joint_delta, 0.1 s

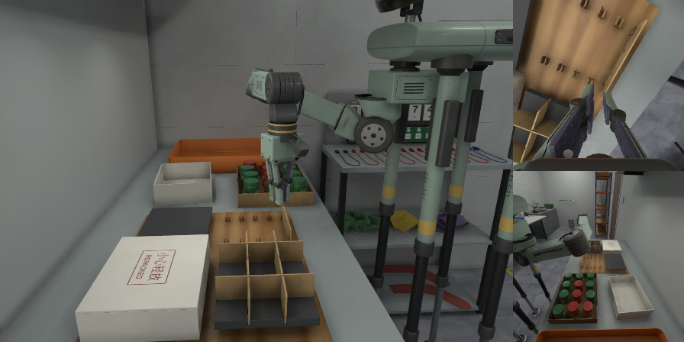R joints 23 109 -77 119 -67 92 -19, 532 261 129, 1 0 -100, -89 -45 -1, 13. Torso joints 584. Base. Camera 620 1063 440, -4 -95 -30, -100 4 -1

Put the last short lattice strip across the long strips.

R540510509531518490582500
